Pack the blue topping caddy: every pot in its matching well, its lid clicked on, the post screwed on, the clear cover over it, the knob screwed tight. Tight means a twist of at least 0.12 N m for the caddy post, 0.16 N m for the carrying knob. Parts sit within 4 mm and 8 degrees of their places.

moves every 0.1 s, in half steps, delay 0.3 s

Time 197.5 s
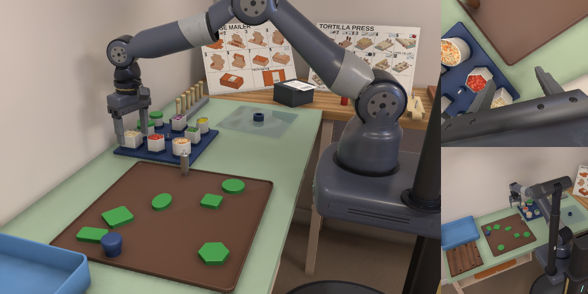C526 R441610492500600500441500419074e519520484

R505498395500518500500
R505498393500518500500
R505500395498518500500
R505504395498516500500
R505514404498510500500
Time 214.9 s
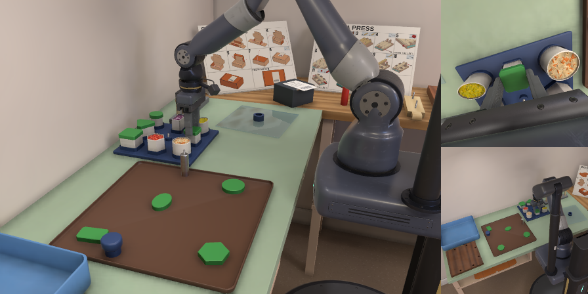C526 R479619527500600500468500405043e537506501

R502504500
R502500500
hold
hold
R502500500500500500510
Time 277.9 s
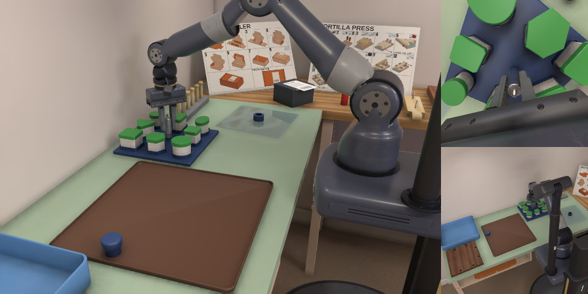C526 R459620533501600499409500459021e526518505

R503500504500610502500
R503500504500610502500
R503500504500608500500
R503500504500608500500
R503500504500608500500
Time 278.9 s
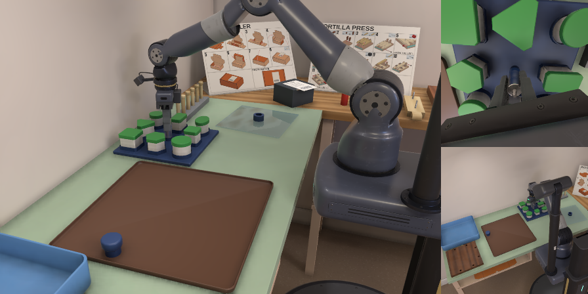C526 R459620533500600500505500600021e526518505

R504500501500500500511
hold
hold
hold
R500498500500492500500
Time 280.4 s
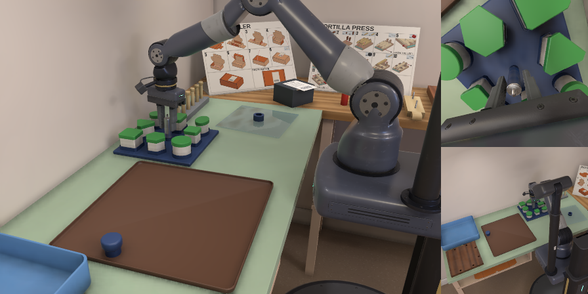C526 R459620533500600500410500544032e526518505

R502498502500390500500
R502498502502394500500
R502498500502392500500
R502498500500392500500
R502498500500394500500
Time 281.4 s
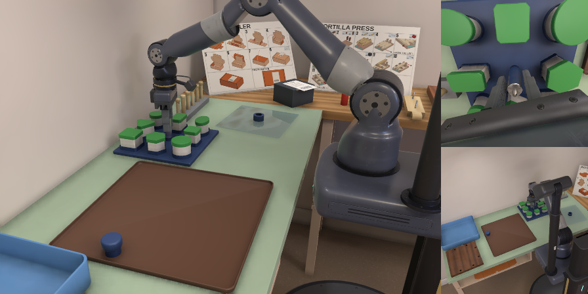C526 R459620533501600500492500400032e526518505

R502498502502392500500
R502498500500392500500
R502498500500392500500
R502500500500390500500
R502498500500392500500
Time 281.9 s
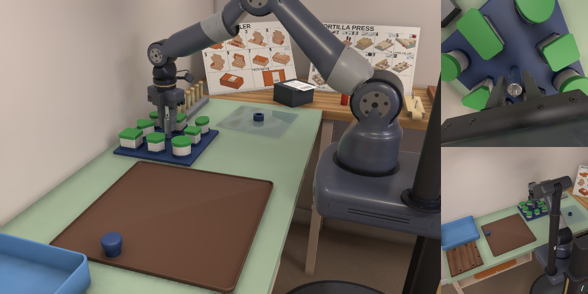C526 R459620533501600501587499451032e526518505

R502498502500392500500
R502498502500394502500
R502498500500400502500
R502498500500438500500
R502500500500478500500
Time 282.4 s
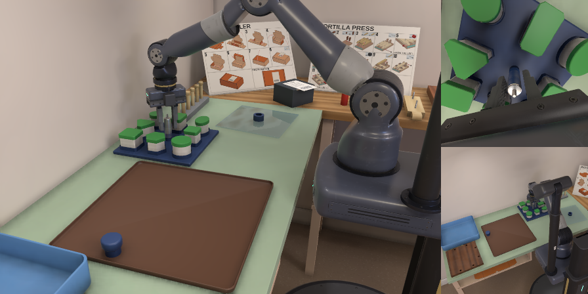C526 R459620534500600501587500550032e526518505

R502500500
R502498500500500500477
hold
hold
hold
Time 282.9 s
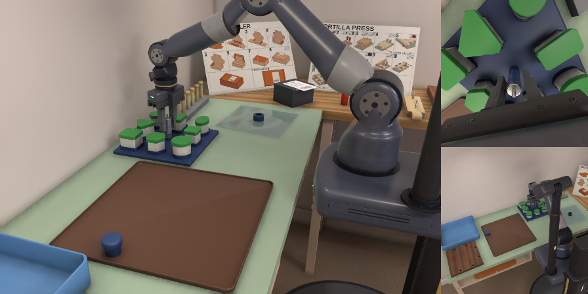C526 R459620534500600500562500578032e526518505

R502498502500508500500
R502498502500546500500
R504498499500586500500
R502498500500604500500
R502498500500608500500
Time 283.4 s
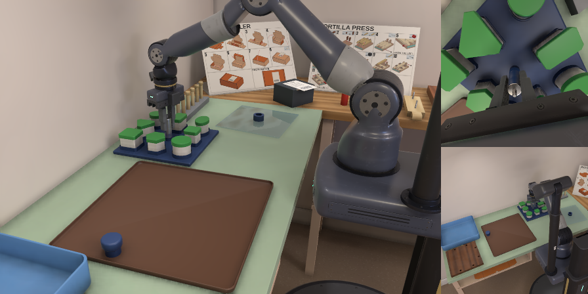C526 R459620533500600500567500574021e526518505

R502500500500610500500
R502500500498608500500
R502498500498608500500
R502498500500608500500
R502498500500608502500
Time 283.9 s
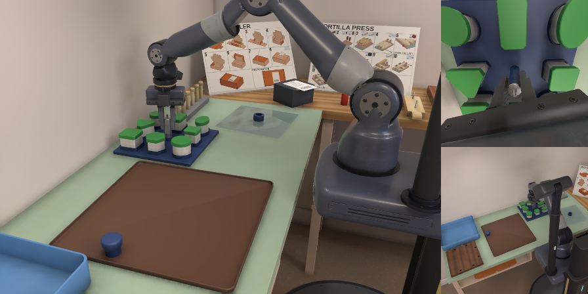C526 R459620534501600501599500484021e526518505

R502498500498608502500
R500500500498610502500
R500500500500610502500
R500498500500608502500
R500498502498608502500
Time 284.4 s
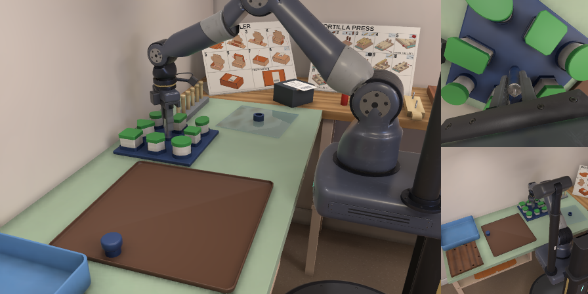C526 R459620533501600500538500407021e526518505

R500498502500608502500
R500498502500608502500
R500500502500608502500
R500500502500608502500
R500498502500610502500
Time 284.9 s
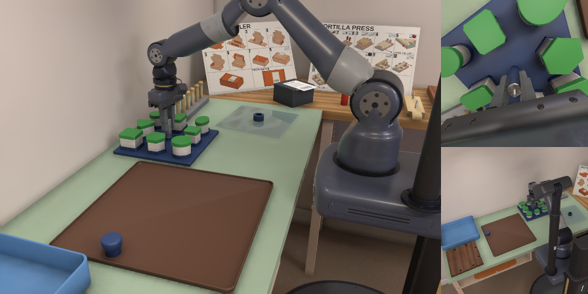C526 R459620533501600499440500420021e526519505

R500498502500608502500
R501498504500608502500
R501498504500610502500
R503500504502608502500
R503500504502606502500
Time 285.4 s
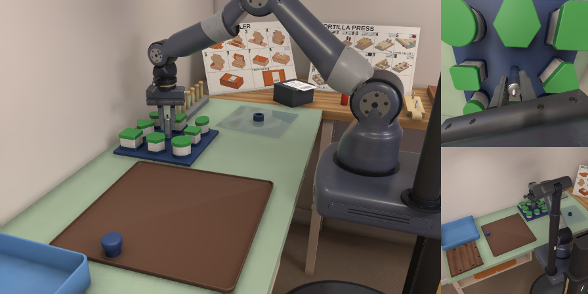C526 R459620533500600499401501510021e526518505

R503498504500606502500
R503498504500608500500
R503498504500610500500
R502498502500600500500
R502498502500562500500
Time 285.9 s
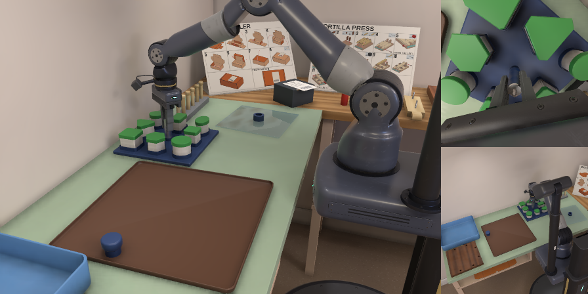C526 R459620533500600499457500590021e526518505

hold
R504498501502504500500
hold
hold
R504498501500498500511
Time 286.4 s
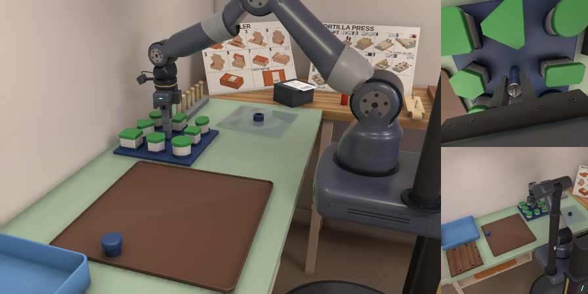C526 R459620533500600500515500599021e526518505

hold
hold
R502500500
R502500500500494500500
R502498500500458500500
R502498500502418500500
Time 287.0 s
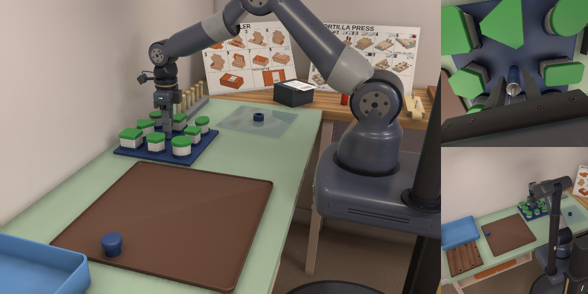C526 R459620534500600500515500599032e527518505

R502498500502398500500
R502498500500398500500
R502498500500398500500
R502500500500396500500
R502498500500398500500
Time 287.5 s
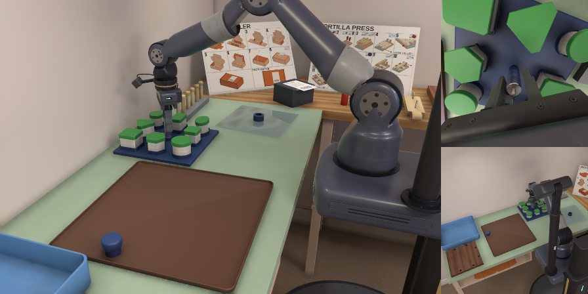C526 R459620533500600500463500593032e526518505

R502498500500398500500
R502498500500396500500
R502498500500396500500
R502498500500396500500
R502498500500396500500
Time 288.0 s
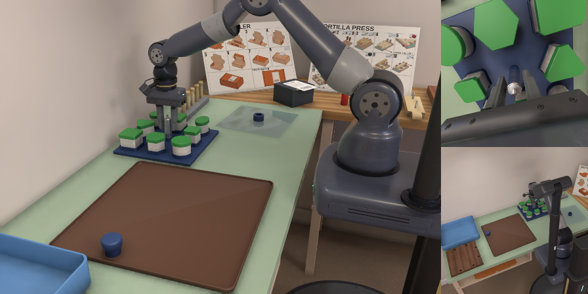C526 R459620533500600500402500522032e526518505

R502498502500396500500
R502498502500398500500
R502498500500396500500
R502498500502404500500
R502498500502442500500
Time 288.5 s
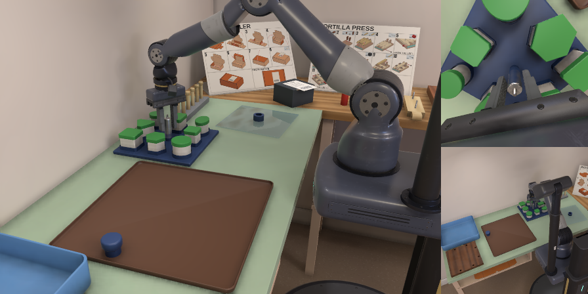C526 R459620533500600499428500431032e526518505

R502498500500480500500
hold
R502500500500500500477
hold
R502498500
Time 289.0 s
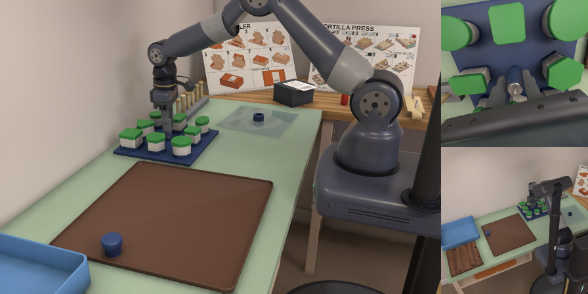C526 R459620533501600500485500401032e526518505

hold
hold
hold
R502498502500508502500
R502498502500540502500
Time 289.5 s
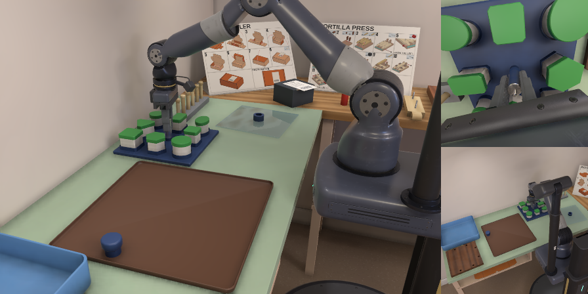C526 R459620533501600500486500401021e526518505

R500498502500572500500
R500498502500588502500
R502498502500592502500
R500498502500594502500
R500498502500592502500
R500498502500590502500
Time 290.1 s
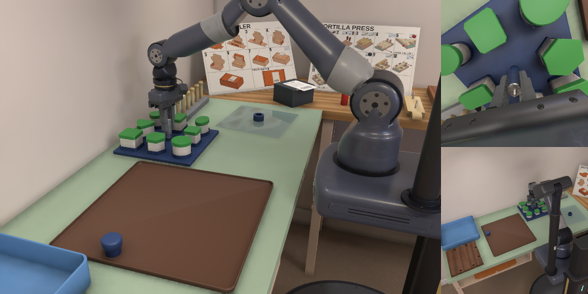C526 R459620533501600500443500418021e526518505

R502498502500592502500
R502498502500592502500
R502498502500594502500
R502498502500594502500
R502498500500586502500
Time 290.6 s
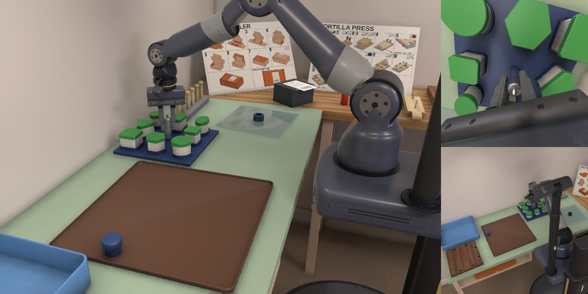C526 R459620533501600499400500490021e526518505

R500498498500554502500
hold
hold
hold
R500498500500502502510
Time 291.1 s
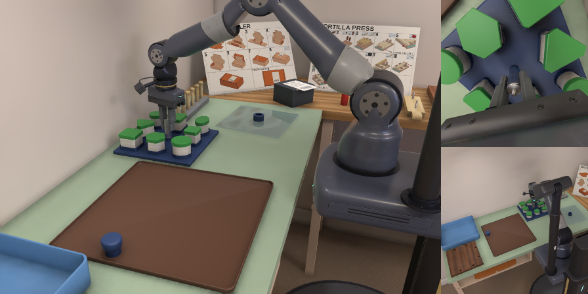C526 R459620533500600500420500560021e526518505

hold
R502498500
hold
R504490499
R502474500
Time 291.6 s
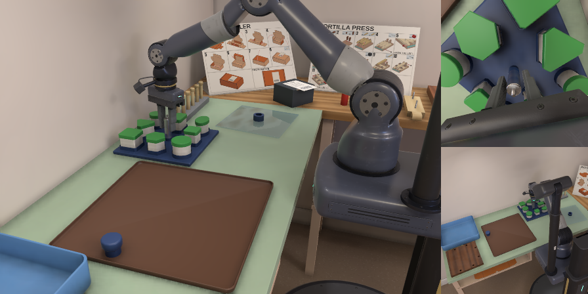C526 R459620533500600500421500562031e526518505

R502452500
R502434500
R511430504500496500500
R523442514500486500500
R543460527500476500500
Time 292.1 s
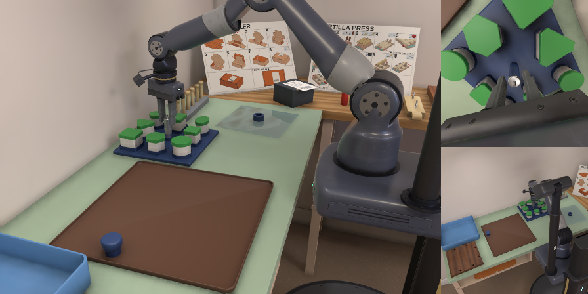C526 R459615533499600500421500562031e528516504

R569476542500468500500
R587488553500462498525
R592496556500460498500
R594500556500460500500
R596500556500460500500
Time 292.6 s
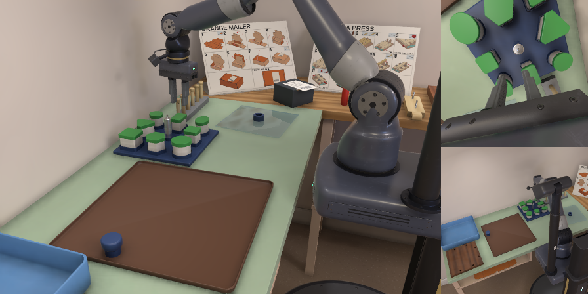C526 R468601539499600500412499548031e537507504

R594500556500460500500
R594500556502458498500
R594500558502458498500
R594502556500460500500
R594500556500460500500
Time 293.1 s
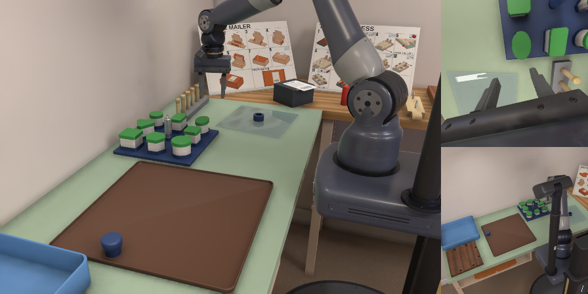C526 R493601555499600499401499511056e551500510

R594500556502460498500
R591510554502466498500
R580526548500480500500
R564546539500490500500
R543566527
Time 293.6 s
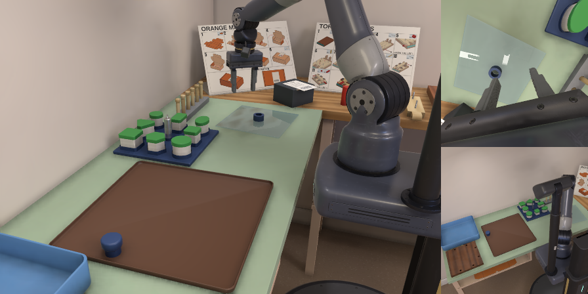C526 R521602573500600499405500470056e563497515

R523566514
R509550504
R502526500
R502510500
hold
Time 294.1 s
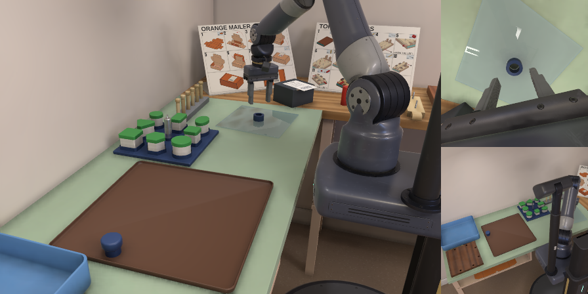C526 R533616581500600499407499463056e566502525

hold
R500498498
hold
hold
R499498496
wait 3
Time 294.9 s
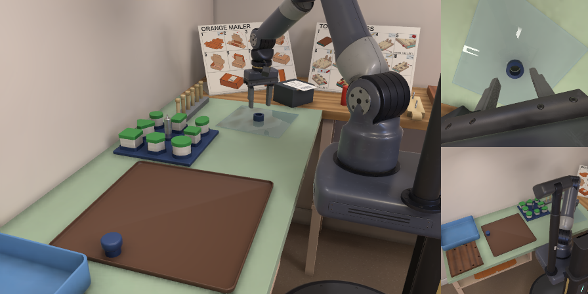C526 R534619581500600499407500463056e565503526

R500512500
R498528500
R498542500
R500548498
R502540498
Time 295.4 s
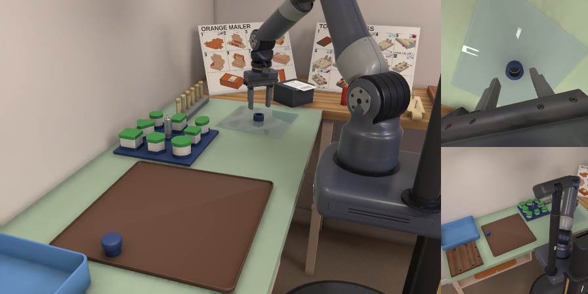C526 R533620580500600499407500463056e564503527

R502526500
R502512500
hold
hold
R500498498500500500468
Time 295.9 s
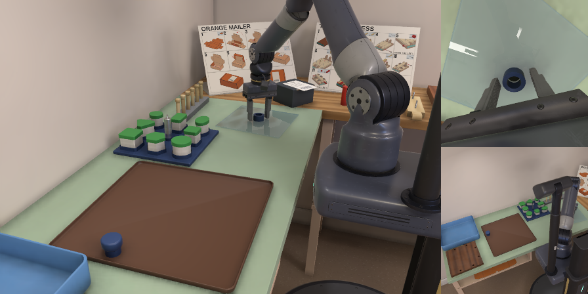C526 R533630580500600499407500463056e562509531

hold
hold
hold
hold
hold
hold
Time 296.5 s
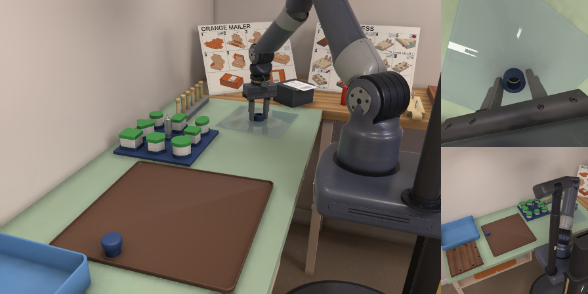C526 R533631580500600499407500463043e561509532

hold
R502484500
R502464500
R500436500
R500414498
R497400496
R488400492500498500500
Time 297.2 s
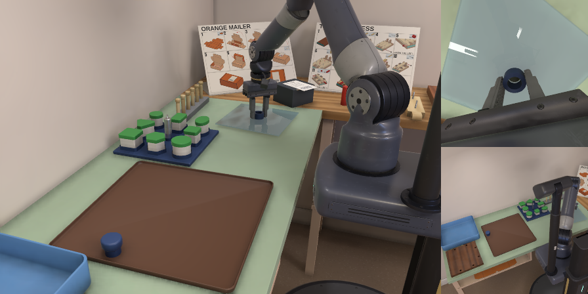C526 R533627580500600499407500463037e562507530

R470414479500496500500
R449438467
R429464454500496500500
R415482446500496500500
R410494443500496500500
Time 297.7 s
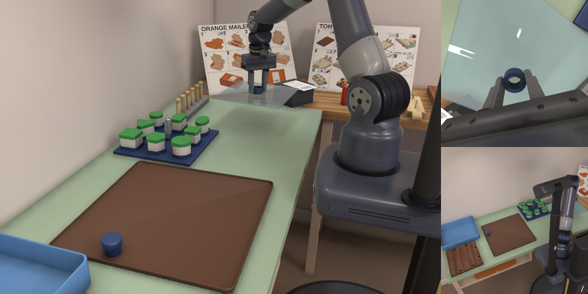C526 R530603578500600499408500462037e567497519

R410498443500496500500
R410498443500496502500
R410496443500496502500
R412498441498496500500
R410498441498496500500
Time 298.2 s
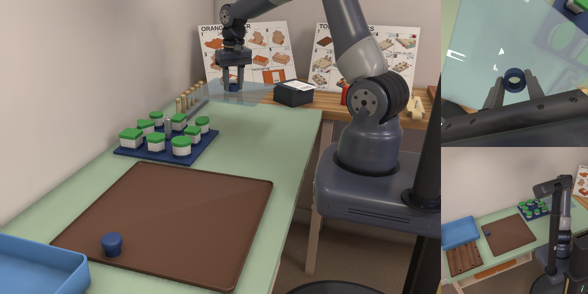C526 R507598564501600500409501459037e558497512

R410498443500496502500
R412496443500496502500
R412496443500496502500
R415500444498496500500
R426510452
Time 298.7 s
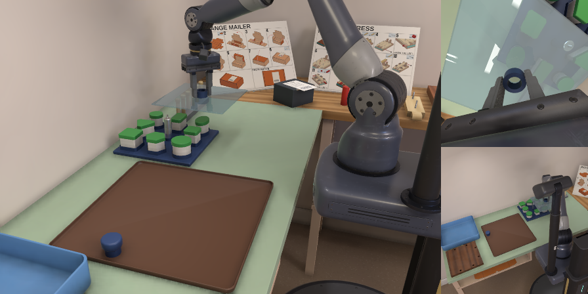C526 R482598548501600500410500455037e546502507

R440518462500498502500
R465524478
R488524492
R500514500
R502502500
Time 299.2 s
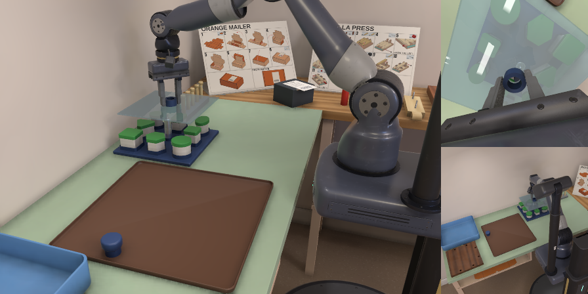C526 R460601534501600499412500453037e532511503

hold
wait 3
R504496501
hold
R504496501
hold
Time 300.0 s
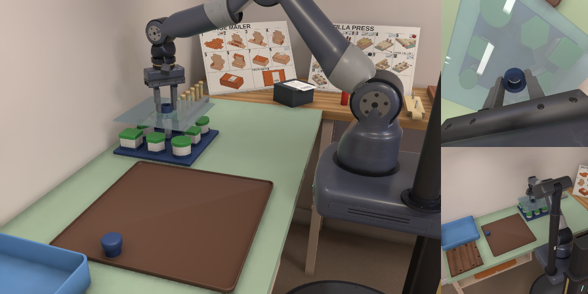C526 R459605533500600499412500453037e530513503

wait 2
R502510500500502500500
R500522500
R500526500
R502522502
R504520501
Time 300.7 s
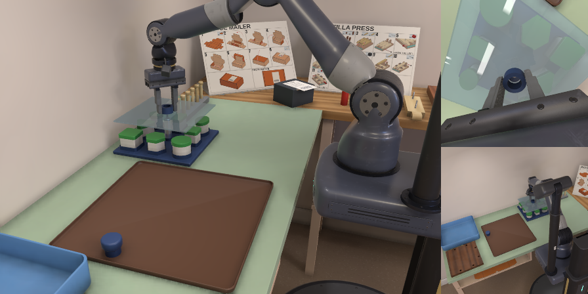C526 R459606533500600499412500453037e530513503

R502522500
R502520500
R502516500
R502508500
hold
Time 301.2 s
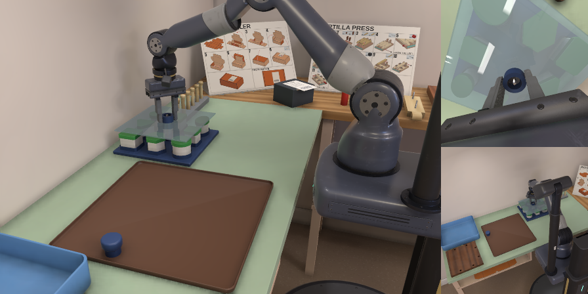C526 R459614533500600499412500453037e528515504

hold
R502498500500500500510
hold
hold
hold
R502490500
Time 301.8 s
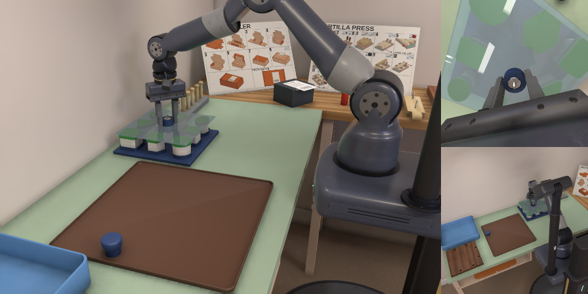C526 R459615533500600499412500453039e528516504

R502476500
R502458500500498500500
R502444498500494500500
R500444480500484500500
R498456454500472500500
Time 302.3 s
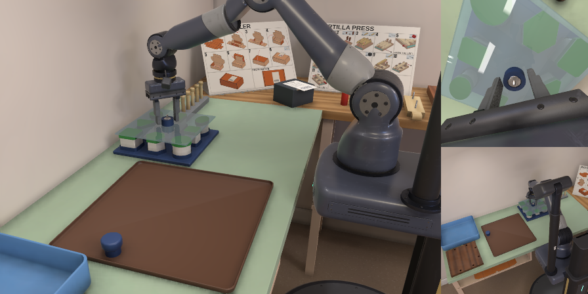C526 R459613533500600499412500453047e528515504

R495472426500462500511
R493486406500454500500
R491496396500450500500
R493500394500448500500
R493498394500450500500
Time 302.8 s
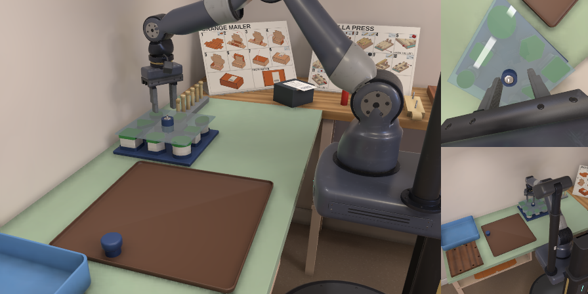C526 R458601524500600500423500437053e532509498

R490498392500450500500
R491500394498448500500
R491500396498448500500
R493500394500448500500
R493500394500450500500
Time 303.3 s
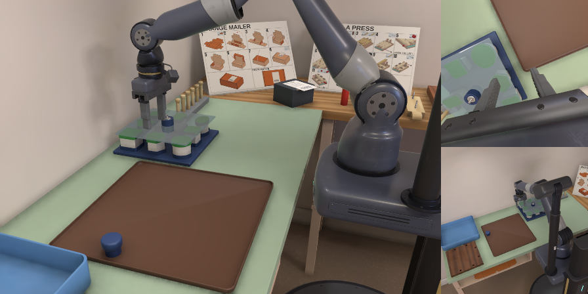C526 R456601497500600500457500410058e531506484

R491500396498450500500
R491500396498450500500
R491498396500450500500
R493498396500450500500
R491500396498448500500
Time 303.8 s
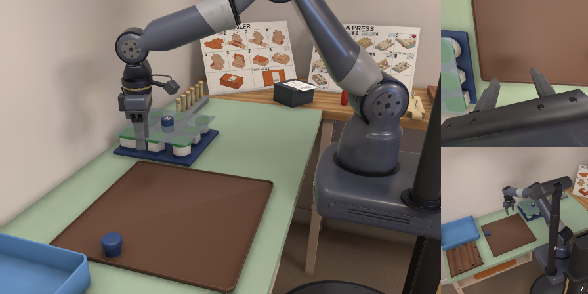C526 R453601468501600500505500400058e530508471

R491500398498450500500
R493500394500450500500
R493498396500450500500
R492504400498456500500
R492514402498470500500
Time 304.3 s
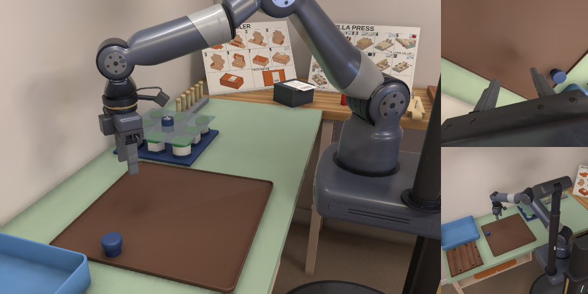C526 R450602436501600500556500417058e526513457

R493532418500486502500
R496552444
R498556468498500500500
R500544488
R502526498
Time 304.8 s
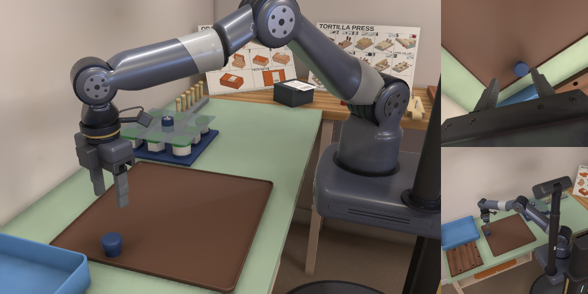C526 R448605409501600501580500440058e522525443

hold
hold
hold
R502514502
R502532502
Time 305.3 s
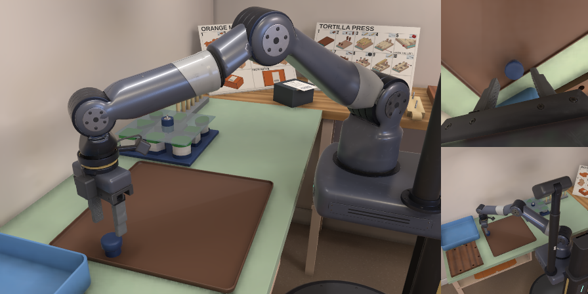C526 R447616405501600500580500440058e520531440

R500548502500498500500
R500554502
R502544502
R502530502
R502514502
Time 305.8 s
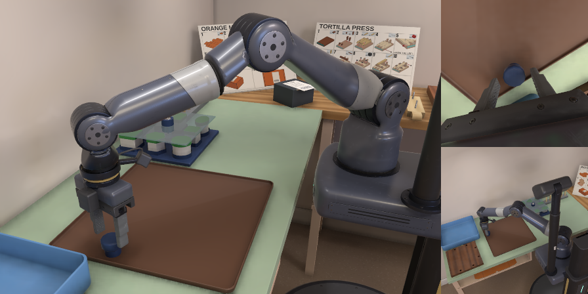C526 R447624405501600500580499440058e518534440

hold
hold
R502496500500500500468
hold
hold
